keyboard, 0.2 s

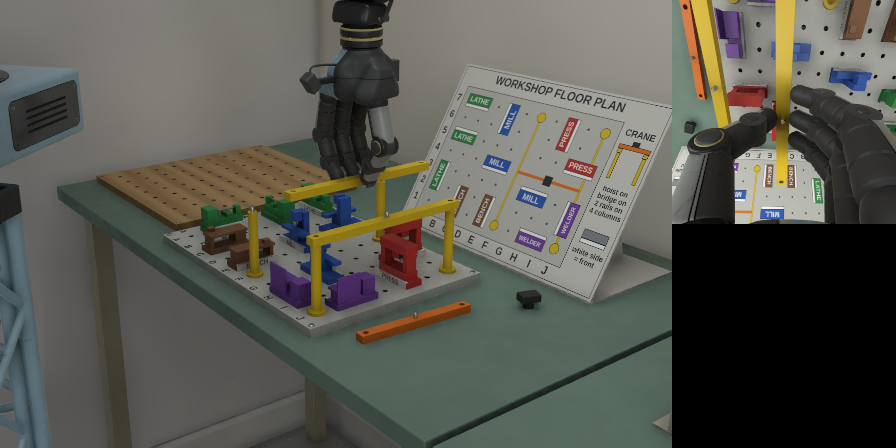R 34 381 1259, 0 100 1, -59 -1 81, 12, tips 0 -19 176, 30 15 178, 0 16 179, -30 17 178. Camera 539, 0 35 94, 100 0 0

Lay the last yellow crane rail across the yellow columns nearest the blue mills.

> a33 w25 x12
